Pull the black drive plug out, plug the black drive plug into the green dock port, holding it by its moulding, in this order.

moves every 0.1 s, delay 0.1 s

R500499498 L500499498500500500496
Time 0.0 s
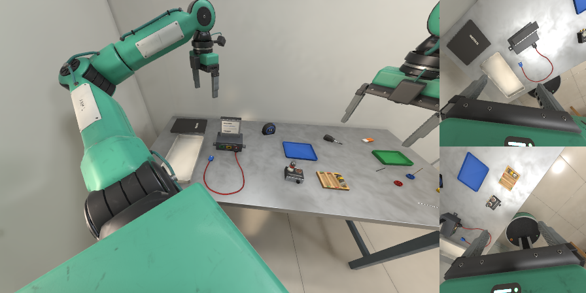C541 R591552325500600499562500422110e619529242 L486554392501600500562499421110e406534360

L502502497501499500500
L507507495502496499492e499493497
L514516492504493498500e498487494
L520524488506489497489e498487494
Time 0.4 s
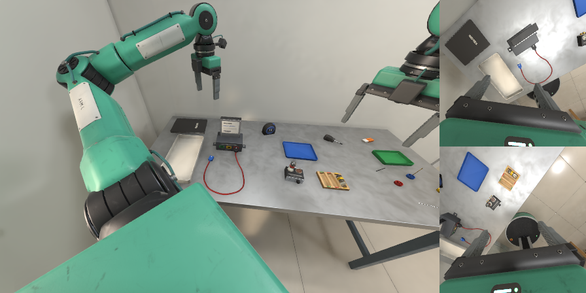C541 R591552324500600499562500422110e619529241 L488556391502600502565500424098e405533359

L524530486507487496500e501492498
L527534486508486495490
L528537486508485495500
L527538487508484495490
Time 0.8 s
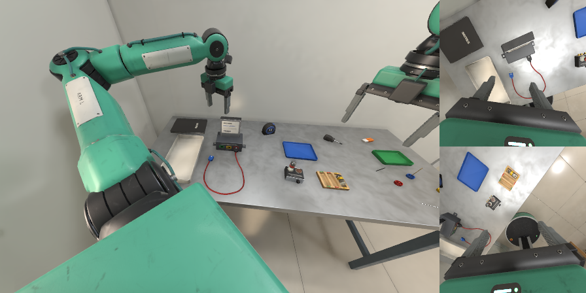C541 R591552325500600499562500422110e619529242 L499571386505599514579504439077e406529358

L526538488508484495500
L525539488508485495489
L524540491508485494500
L522541493508485494492
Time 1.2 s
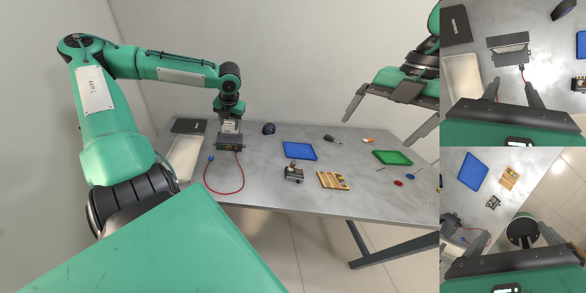C541 R591552325500600499562500422110e619529242 L511589382506596527592505461056e414521361

L518541496508485495500
L514540500507486495496
L510532501506489496500
L504522502504493497500
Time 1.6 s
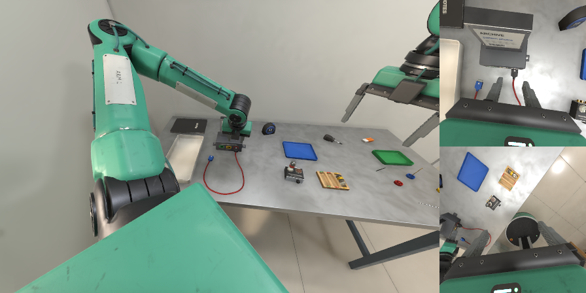C541 R591552325500600499562500422110e619529242 L518607381505592539598502483044e430515366

L501511502502496498500
L500503500
hold
L500499499
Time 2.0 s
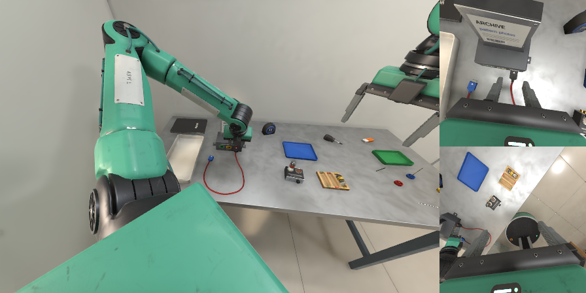C541 R591552324500600499562500422110e619529242 L519612382505591542599500488044e436515368

hold
hold
hold
L499497498
hold
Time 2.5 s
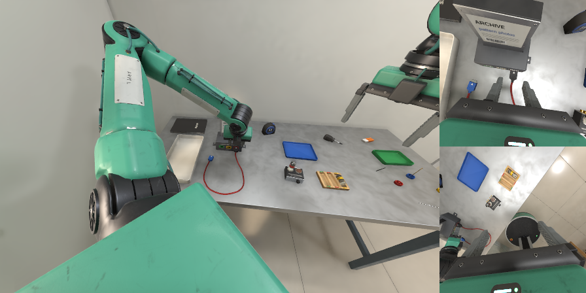C541 R591552324500600499562500422110e619529242 L519612382505591541599500488044e436516369

hold
L500500499
L500504500
L501509502501500500495
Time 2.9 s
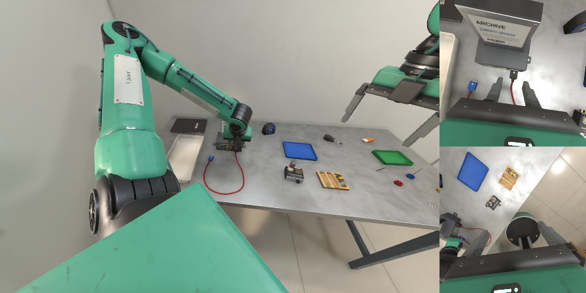C541 R591552325500600499562500422110e619529242 L519612382505591541599500488044e436516369

L501515504
L502520505500500499496
L502522505
L501522506
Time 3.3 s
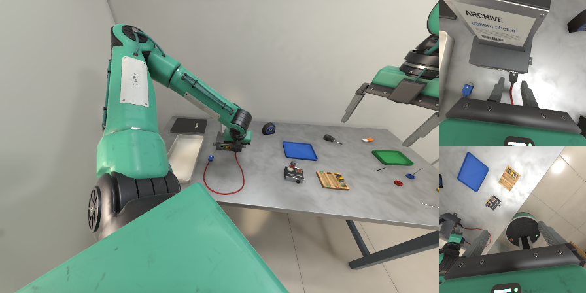C541 R591552325500600499562500422110e619529242 L519619385505591542599500488037e439518371

L501517504
L501511502
L500505501
hold
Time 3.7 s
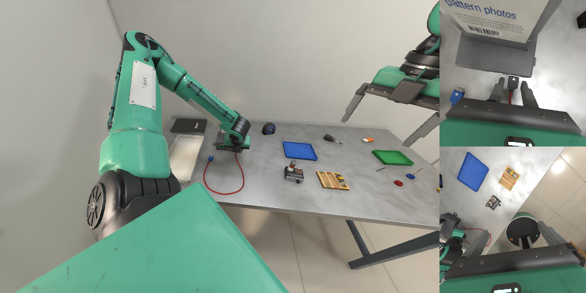C541 R591552324500600499562500422110e619529242 L520627387505591542599500488037e443521373

hold
L500498498500500500463
hold
hold
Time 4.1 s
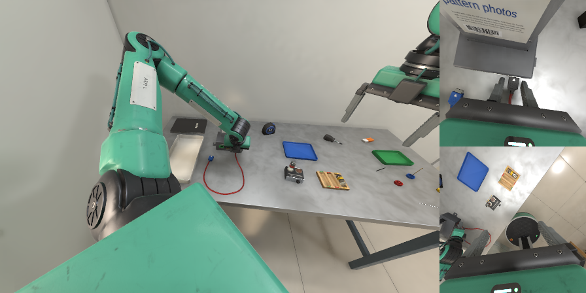C541 R591552324500600499562500422110e619529242 L520627387505591542599499488027e443522373

hold
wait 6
L500499495
L499499491
L499498486
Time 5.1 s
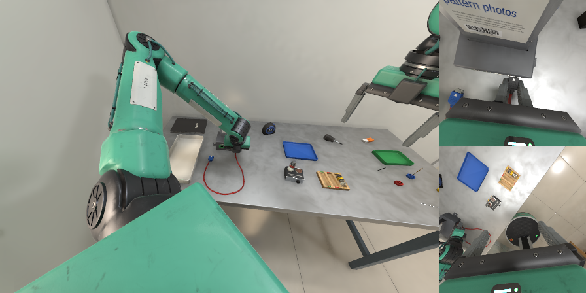C541 R591552324500600499562500422110e619529241 L520627387505590543599500489021e443521373

L497498483
L493498488
R499499499 L488499496
L479500501
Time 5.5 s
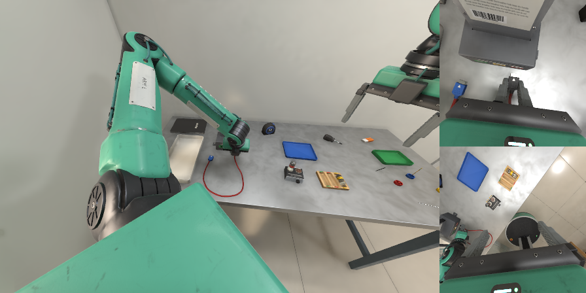C541 R591552324500600500562500422110e619529242 L518627382505591542599499488021e442522373

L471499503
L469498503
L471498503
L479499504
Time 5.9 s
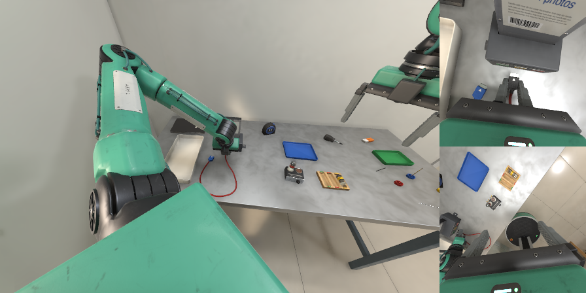C541 R591552325500600499562500422110e619529242 L506627384506591541599499488021e426528370

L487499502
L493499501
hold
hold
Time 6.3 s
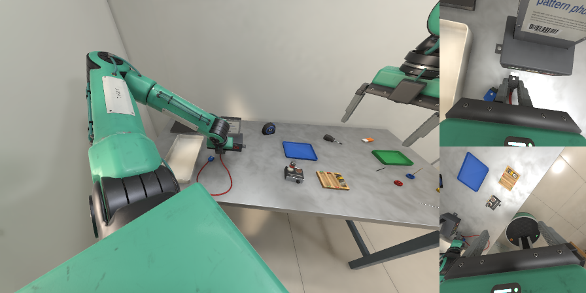C541 R591552325500600499562500422110e619529242 L501627385506591542599499488021e417531367

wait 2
L499496499
L499494500
L499495501
L499498501
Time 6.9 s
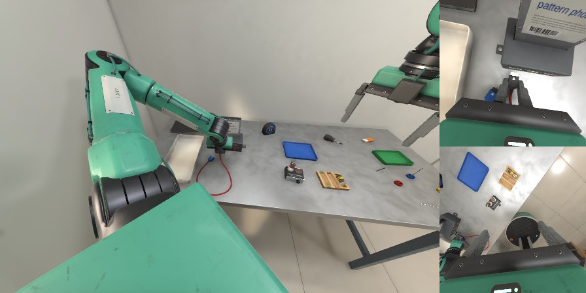C541 R591552325500600499562500422110e619529242 L501626385505591542599499488021e417530366

L500499502
L500499503
L500499504
L500498506
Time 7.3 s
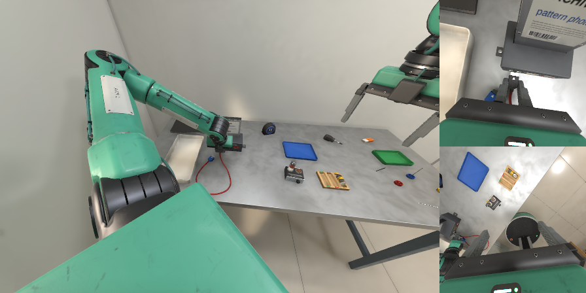C541 R591552325500600499562500422110e619529242 L501626387505591542599499488021e417530366

L500498508
L501498510
L501498509
hold
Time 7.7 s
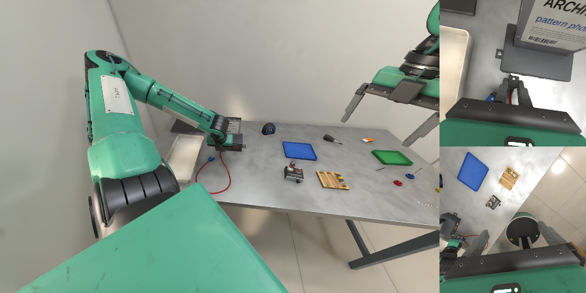C541 R591552325500600500562500422110e619529243 L501626389505591540599499488021e417530367

R500500499 L500498502
L499498499
L499498496
L499498494
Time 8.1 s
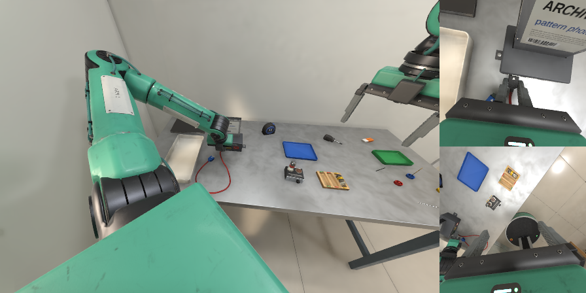C541 R591552325500600499562500422110e619529242 L501626389505591541599499488021e417531366

hold
R500498497
hold
hold
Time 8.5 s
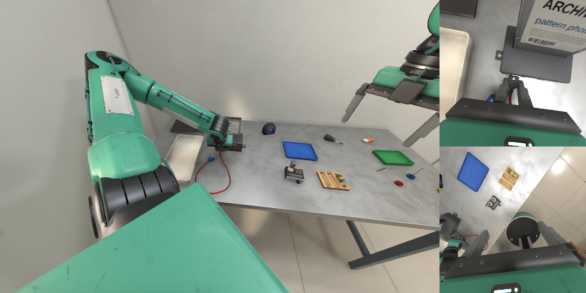C541 R591552324500600499562500422110e619529241 L501626388506590543599499488021e417531366

L499498494499500500517
hold
hold
hold
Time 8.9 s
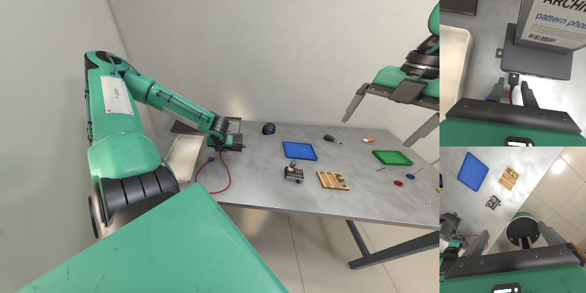C541 R591552324500600499562500422110e619529242 L501626387506591542599499488038e417531366

L499498500
L499492498
R499499498 L499484495500500500508
L499474491e499480492
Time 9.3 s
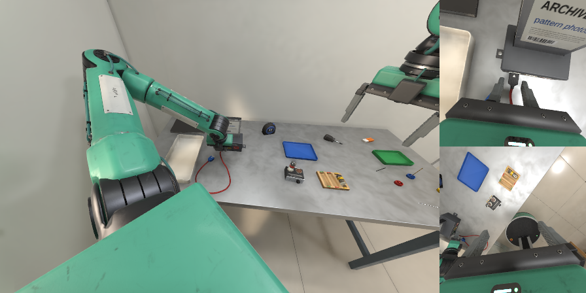C541 R591552325500600499562500422110e619529242 L501624387506591542599499488040e416530365

L499464487501500500506
L498458482
L497456479500500500506
L497459479
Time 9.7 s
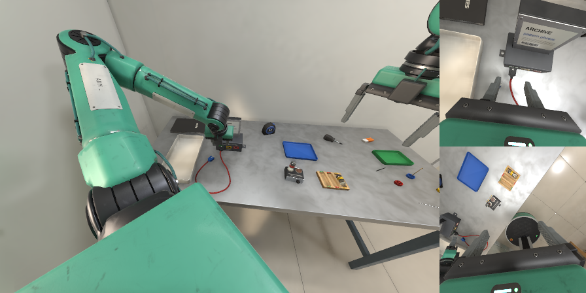C541 R591552325500600499562500422110e619529242 L500608381506590542599499488058e414519360

L497465480
L498474484
L499483489
L499491495
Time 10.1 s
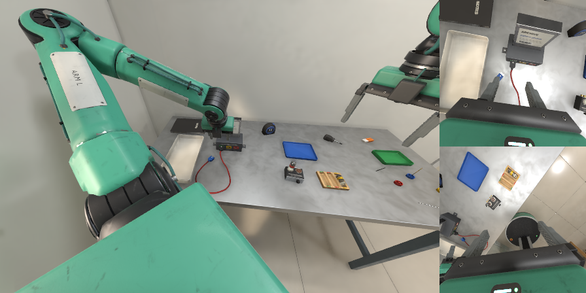C541 R591552325500600499562500422110e619529242 L499595374506590542599499488058e410510352

L499497498500499501503
hold
L500499499500500500500
hold
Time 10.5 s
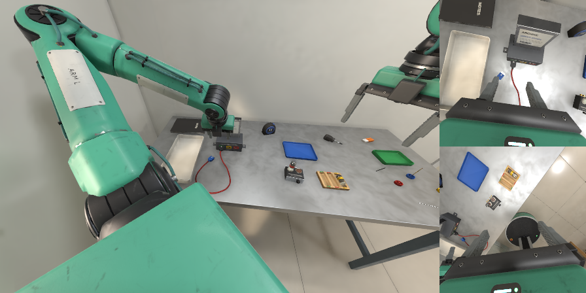C541 R591552325500600499562500422110e619529242 L499593373505591542599500489061e410509351

L500499498
hold
hold
hold
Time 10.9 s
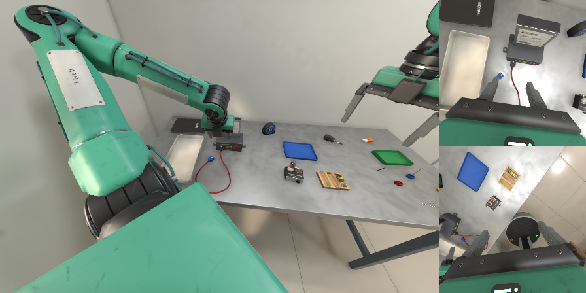C541 R591552325500600499562500422110e619529242 L499594373505591542599500489061e410509351

hold
hold
hold
hold
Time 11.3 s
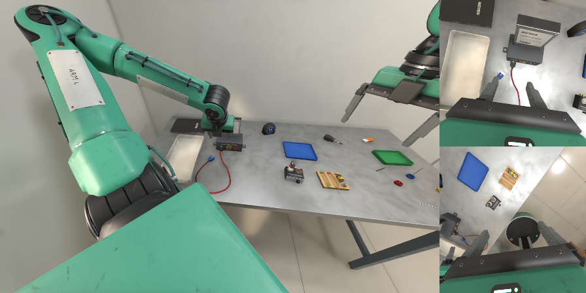C541 R591552325500600499562500422110e619529242 L499594373505591542599500489061e410509351

done
